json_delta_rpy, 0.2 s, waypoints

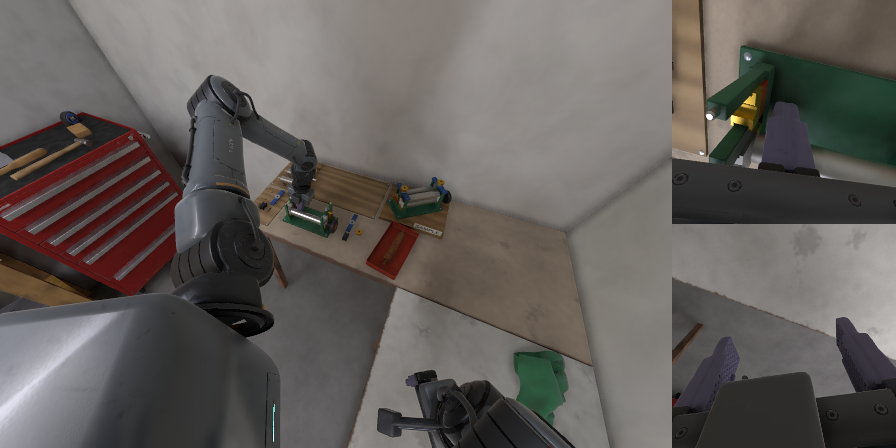R 319 25 243, 0 0 -100, 0 -100 0, 94. L 113 729 43, -15 9 -98, 83 -53 -18, 0. Base. Head 82 52. Camera 171 74 754, 9 61 -79, 99 -14 0

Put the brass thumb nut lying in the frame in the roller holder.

{"right": {"position": {"x": 0.1, "y": -0.7, "z": 0.3}}, "left": {"position": {"x": 7.4, "y": -4.2, "z": -5.0}, "rotation": {"roll": 0.2, "pitch": -0.3, "yaw": -0.1}}, "head": {"pan": -0.1, "tilt": 0.0}}
